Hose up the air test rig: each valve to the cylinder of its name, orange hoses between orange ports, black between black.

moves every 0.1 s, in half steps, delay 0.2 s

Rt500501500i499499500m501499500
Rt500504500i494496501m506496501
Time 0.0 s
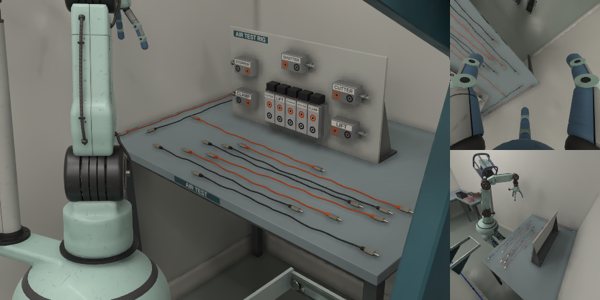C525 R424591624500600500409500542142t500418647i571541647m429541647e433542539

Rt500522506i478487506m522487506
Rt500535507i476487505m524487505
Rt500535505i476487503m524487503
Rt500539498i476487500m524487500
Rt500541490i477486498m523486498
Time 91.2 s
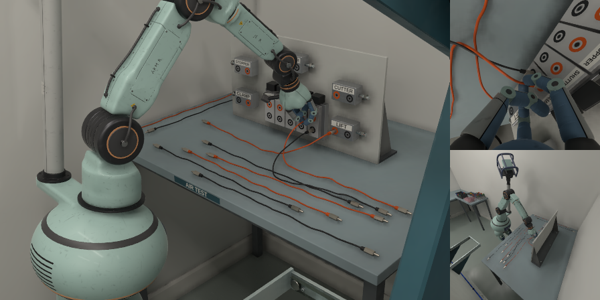C525 R553667657531590530564456563014t500528602i509502644m493502644e475560599

Ri503503501m496503501
Ri500499500m499500500
R499500499m502498499
Rt500500501
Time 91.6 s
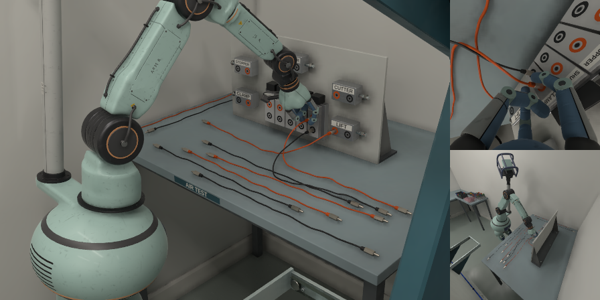C525 R553667657532590530564456563029t500528600i517511647m483511647e475559599

hold
Rt500500502
Rt500500502
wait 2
R497486497
R493468496
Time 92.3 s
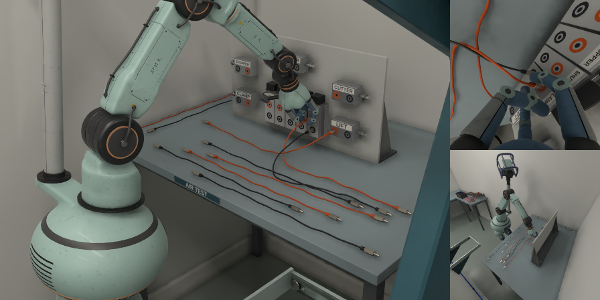C525 R553667657532590530564456563026t500528602i515509647m485509646e475559598

R486454489
R476446485500498500500
R464444482497488503500
R450448480494476506500
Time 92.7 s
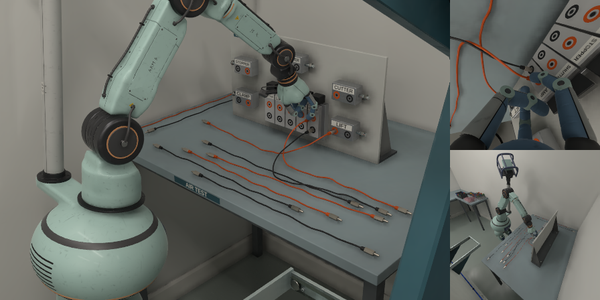C525 R550659655532590531564456563026t500528602i515509647m485509646e469554595

R443460484494468506500
R440474493493466507500
R442484503492464506500
R444492507490464504500
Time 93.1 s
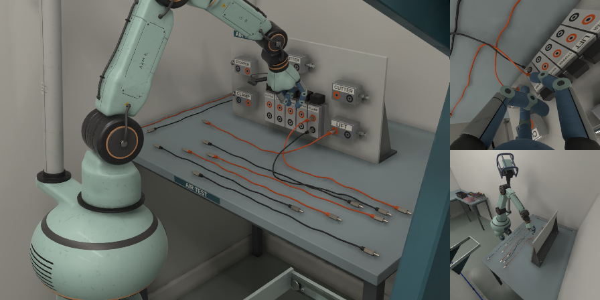C525 R539650651523592533552460575026t500528602i515509647m485509646e461549589

R446498510490464504500
R451500511492464506500
R454502514490464504500
R454504517492464503500
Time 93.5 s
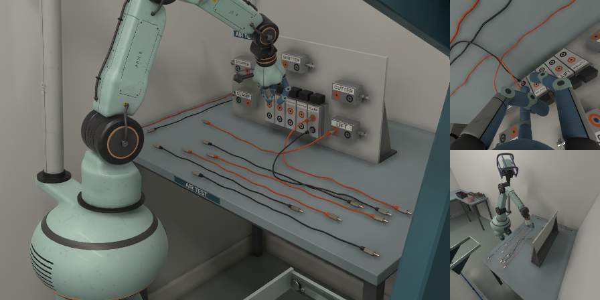C525 R526648653511594531531467589026t500528602i515509647m485509646e458547588

R455506518492464503500
R455508521490466502500
R458508521492466500500
R457510522492464500500
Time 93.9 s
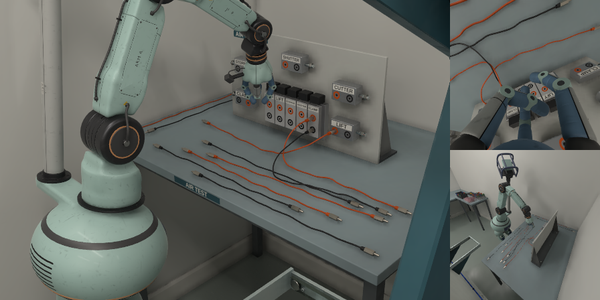C525 R516649656502597526506474596026t500528602i515509647m485509646e457547590

R458512524490464499500
R457512525490466499500
R457514525490466499500
R458516526491464497500
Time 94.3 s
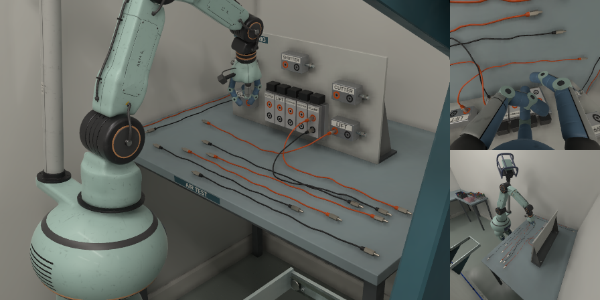C525 R506651661497598518479481596026t500528602i515509647m485509646e456548594

R455518529491464497500
R454520531493464496500
R453526532493464496500
R454530534493466496500
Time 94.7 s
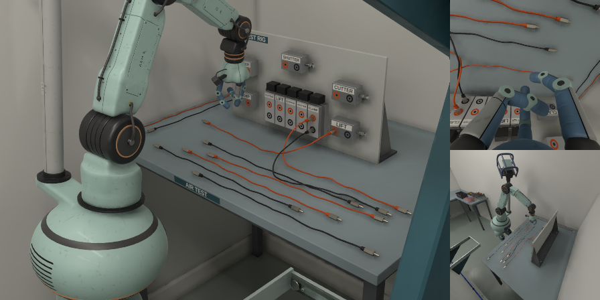C525 R496655666495599510454488588026t500528602i515509647m485509646e456550599

R453538535493466496500
R454544534496470496500
R464546526497480497500
R476544519499490499500
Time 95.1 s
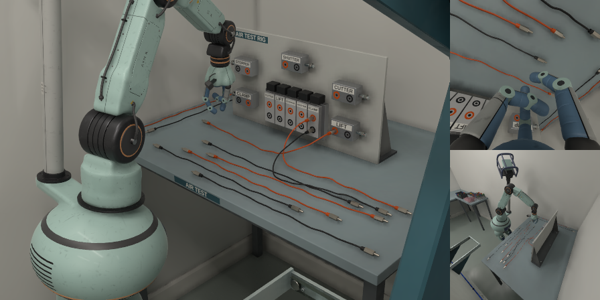C525 R486663674496600504432495573026t500528602i515509647m485509646e455554607

R486538512
R492530506
R497518503
R500506500
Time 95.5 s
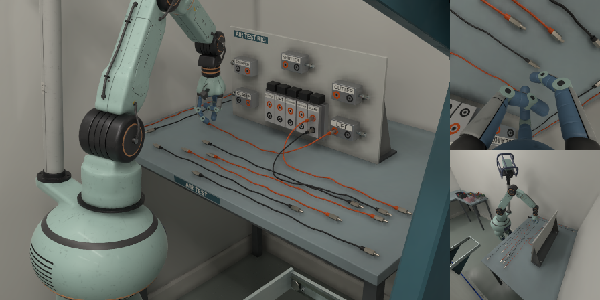C525 R481672677497600502427497568026t500528602i515509647m485509646e456557612

hold
hold
R498514493500502500500
R497530489500504500500
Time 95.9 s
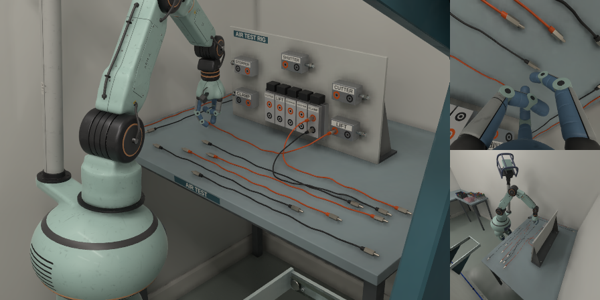C525 R481673677497600503427496568026t500528602i515509647m485509646e456557613

R497542486500506500500
R497544489500506500500
R497542492
R498538496
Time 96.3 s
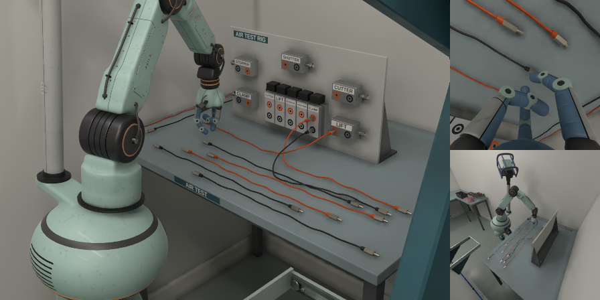C525 R480681675497600502429496571026t500528602i515509647m485509646e457559615

R500532497
R500524497
R500514500
R500508500
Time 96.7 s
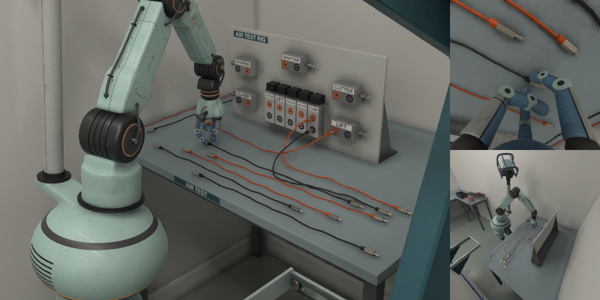C525 R480688674497600502430496571026t500528602i515509647m485509646e459562618

hold
hold
Ri501501500m506497500
Ri494496500m511493494
Ri488493494m512493494
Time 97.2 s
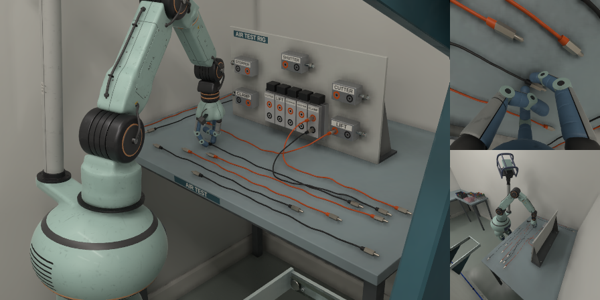C525 R480689674497600503430496571026t500528602i515509647m486509646e459563618

Rm512493493
Rm511494493
Rm513496492
Ri493499497m512498493
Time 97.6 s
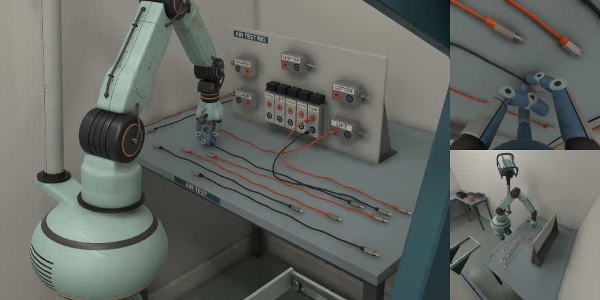C525 R480689674497600502430496571015t500528602i511504644m492501643e459563618

Ri493500497m511499493
Rt500500497
hold
hold
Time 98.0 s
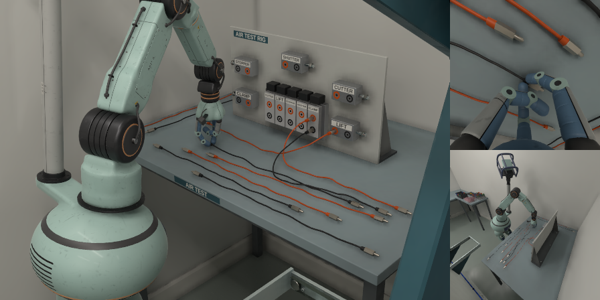C525 R480689674497600503430496571015t500528602i512504644m493500642e459563618

hold
Ri506503500m494503500
Ri506503499
Rt500500501i506503499m494503499
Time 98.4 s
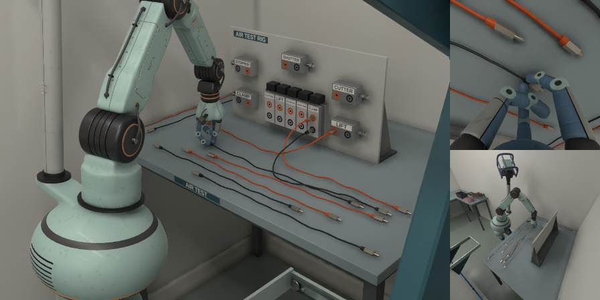C525 R480689674497600503430496571016t500528599i512504644m492501642e459563618

Rt500500502i504503501m492506502
Rt500500502i500502502m495505504
Ri498501502m499504503
Rt500500498i497501502m502502502
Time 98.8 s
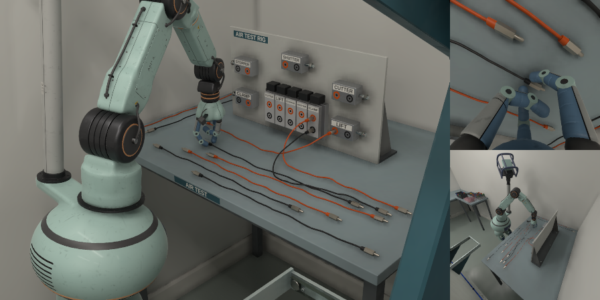C525 R480689674497600503430496571027t500528601i518508645m484506643e459563618

Rt500499497m501501502
hold
Rm500500501
hold
Rt500500501
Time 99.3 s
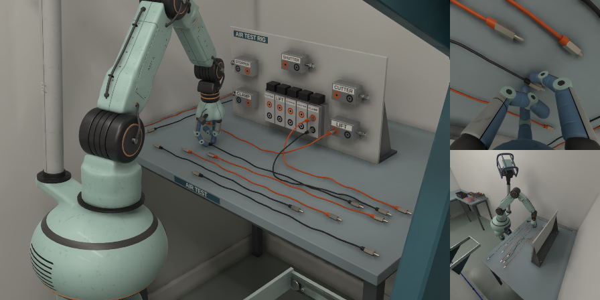C525 R480689674497600503430496571025t500527598i515509647m485508646e459563618

Ri494497500m506497500
Rt500501502i488493494m512493494
Rt500501502i488493493m512493493
Rt500501503i490494494m512493493
Rm513495492
Rm513497492
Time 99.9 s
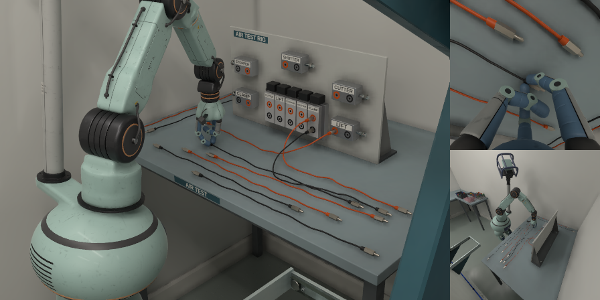C525 R480689674497600503430496571015t500528601i509503644m491503644e459563618

Rt500500498i492499497m512499493
Rt500499497i491500496
hold
hold
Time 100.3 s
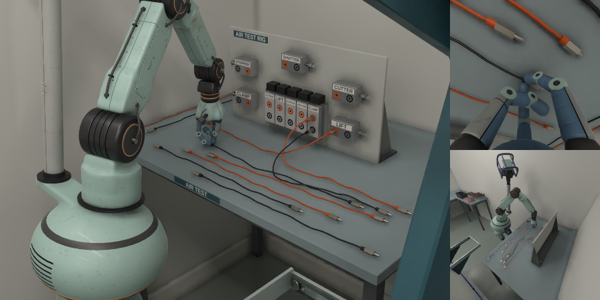C525 R480689674497600503430496571015t500528601i510501644m492502643e459563618

hold
R499502501493500493500
R497504503486500486500
R496504504483500483500
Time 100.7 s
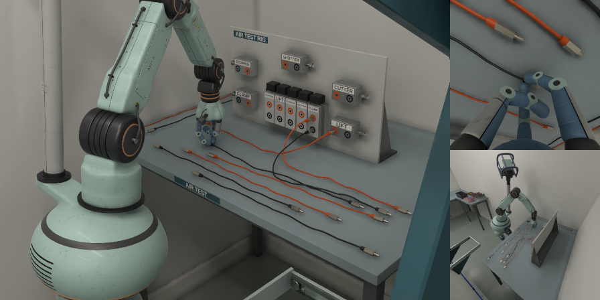C525 R480689674498600502430497571014t500527599i510501644m492502643e459563619

R497504503484500485500
R499502501
R499500501497500497500
R500490500
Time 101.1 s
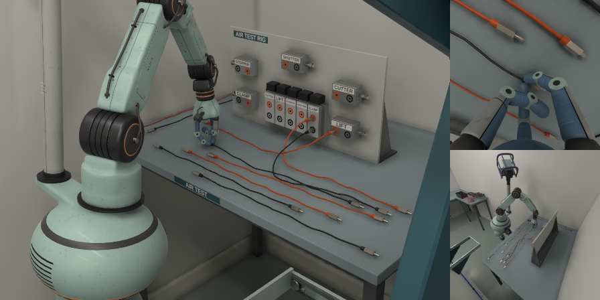C525 R480690674509599491430513570014t500527600i510500643m492501643e456565623

R500478500
R500470500
R500466500
R500462500
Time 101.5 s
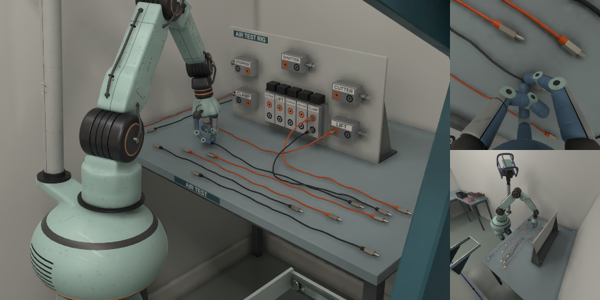C525 R480687674510599490430514570014t500527599i510501643m492502643e455563621

R500462500
R500476500
hold
R500500500
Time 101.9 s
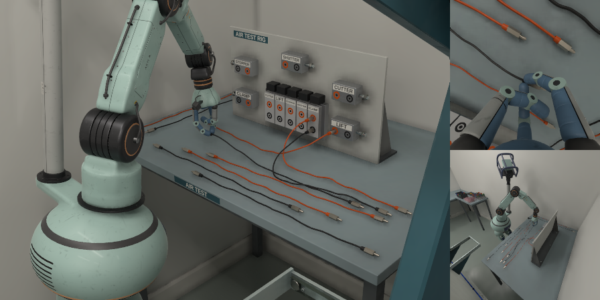C525 R480679674510599490430514570014t500527599i510501643m492502643e454560618

hold
R500496500500504500500
R504480498500514500500
R508462497501526501500
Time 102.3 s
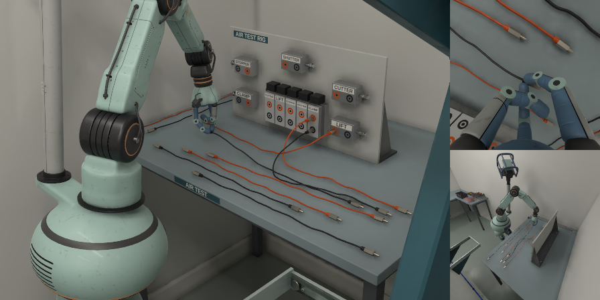C525 R480678674509599490430514570014t500527600i510501643m492502643e454560617

R514456494504532501500
R518462493504534501500
R524468492503536503500
R527476492503534503500
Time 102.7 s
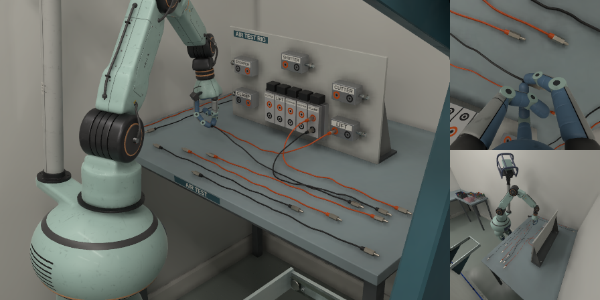C525 R482671673507599491446512583014t500527599i510501643m492502643e454557613

R528480494504534501500
R530482492504534501500
R527486492504534501500
R528488494504534501500
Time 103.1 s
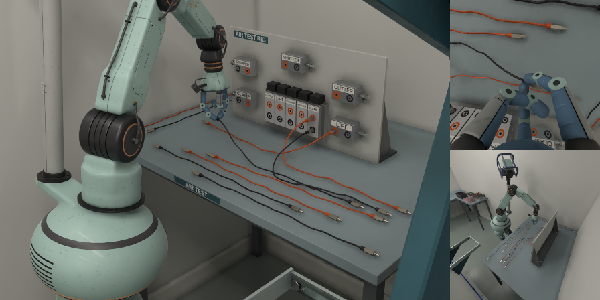C525 R488665672503600492470508595014t500527600i510501643m492502643e456556610

R530492495504534501500
R531494496504534498500
R530496498504534498500
R528498497506534500500
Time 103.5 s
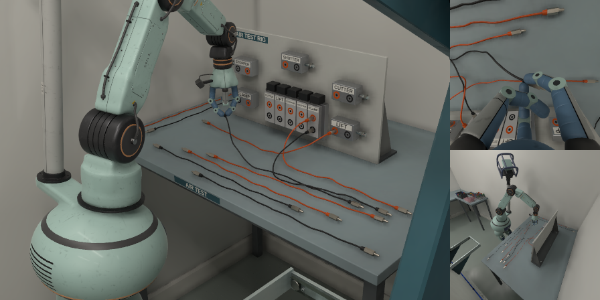C525 R494663671500600495496505600014t500527599i510501643m492502643e458556608

R530500498506534500500
R531502499504534498500
R531504502504534498500
R531506502504534498500
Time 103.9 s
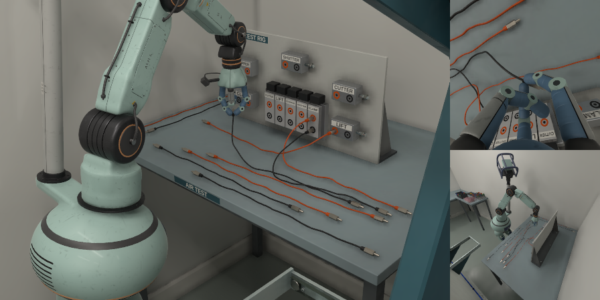C525 R501663670500600499522501598014t500527599i510501643m492502643e461557608

R530508504504534498500
R531510505504534498500
R534512508503536497500
R531514511504534496500
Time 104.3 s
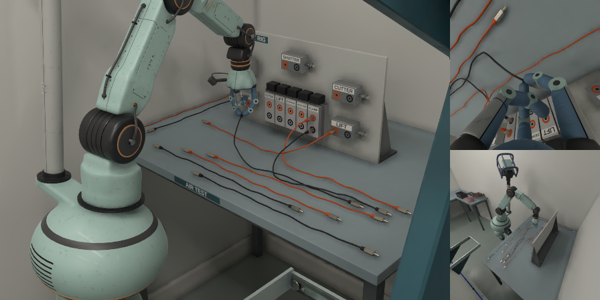C525 R507664671501600502547498588014t500527600i510501643m492502643e464559609

R531518513504534496500
R534520513503534497500
R537526519503528497500
R537530522503522497500
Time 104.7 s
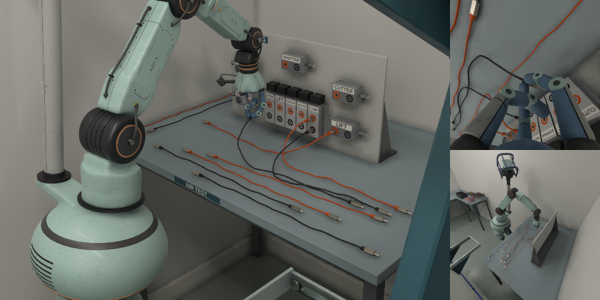C525 R515668674504600503568495573014t500527599i510501643m492502643e468563612

R533530520501512499500
R526528519501504499500
R519522515
R513516512
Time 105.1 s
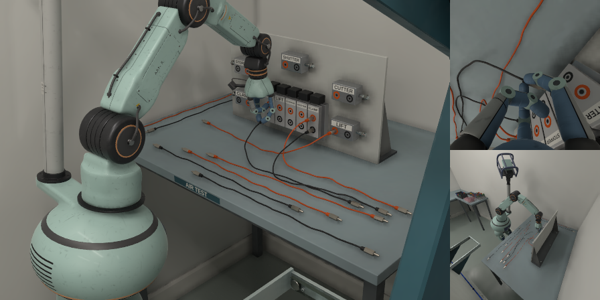C525 R522674678505600504578494563014t500527600i510501643m492502643e473570617

hold
R501502501
hold
hold
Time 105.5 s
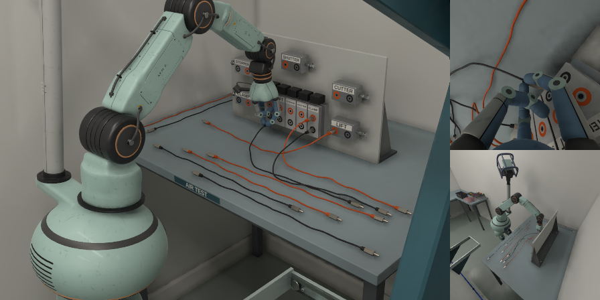C525 R525677681506600504578493562014t500527599i510501643m492502643e474572618

R508494500501504499500t500501502
R516490501503506497500
R516494501t500501503
R511500503
R509506503t500500499
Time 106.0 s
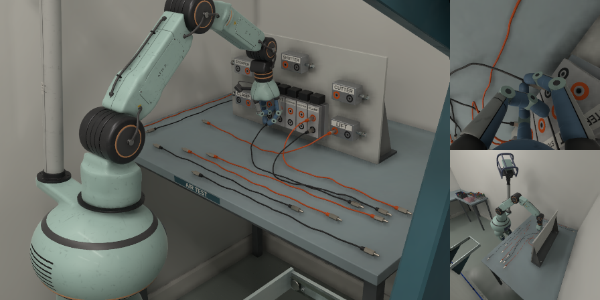C525 R527676681507600505579491560015t500528601i510501643m492502643e475572618

R507506501t500499497
R507506501
R507504501
R507504501
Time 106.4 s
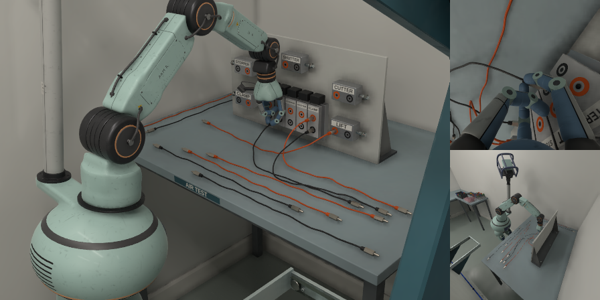C525 R529677681507600505579491560015t500528600i510501643m492502643e476574619

R506502503
R504500504501500499500
R503496506503500497500
R503494506506500494500
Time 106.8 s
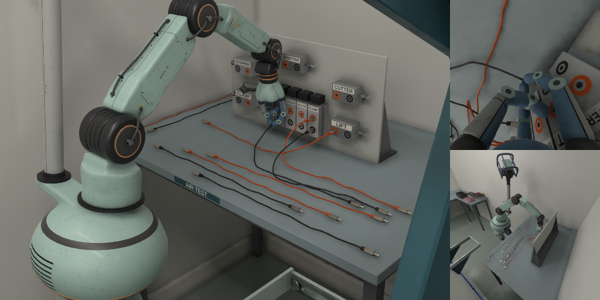C525 R530677682507600505579491560014t500527600i510500643m492502643e477575619

R502494504507500490500
R502492504508500488500
R502492504508500488500
R502492504508500488500
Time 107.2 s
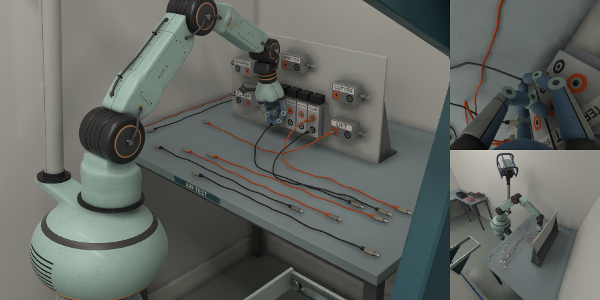C525 R530677682512599509579485560014t500527600i510499643m492501642e475572618

R500492503510500490500
R500494503507500493500
hold
R503498503
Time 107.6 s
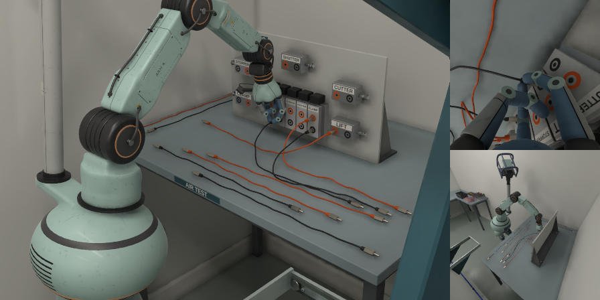C525 R530675683519597515577475559015t500527600i510498643m492500642e472568616

Rt500501502
R503498503501500499500t500501503
R503498503505500491500
R504498504511500486500t500500499
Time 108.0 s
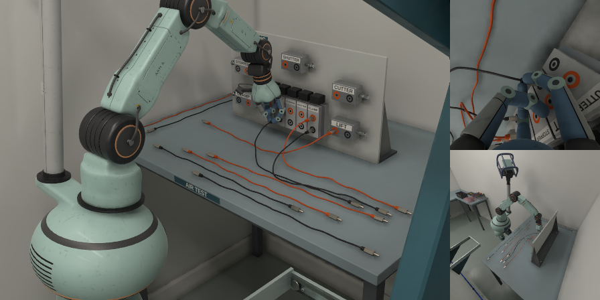C525 R530675683520597516577475558015t500528601i510498643m492499642e472568616

R504498504514500483500
R506498506514500483500i491505498
R506498506510500487500
R509498508507500490500
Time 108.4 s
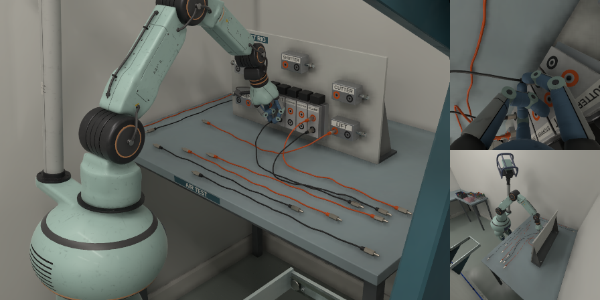C525 R531675683531592523574461556016t500528600i510497642m492498642e470565614

R512496511507500493500
R510496512506500494500
R509496511
hold
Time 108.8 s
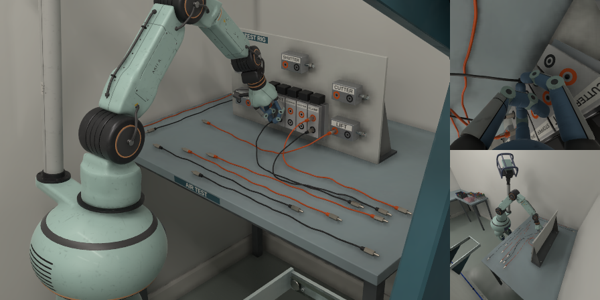C525 R532675684535590526572456554017t500528600i510494641m491495641e469565613

hold
hold
R504498504
R500500500500500503500
R497500497
